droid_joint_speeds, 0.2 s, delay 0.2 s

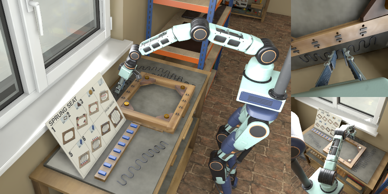R joints -21 69 -9 55 4 37 17, 752 194 53, 34 0 -94, 1 100 0, 25. Torso joints 412. Base. Camera 125 1468 1070, 27 -75 -60, -93 -38 5

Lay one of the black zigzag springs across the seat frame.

[0.05, -0.32, 0.01, 0.24, -0.01, 0.08, -0.07, 0.87, 0.000, 0.000, 0.000, 0.00]
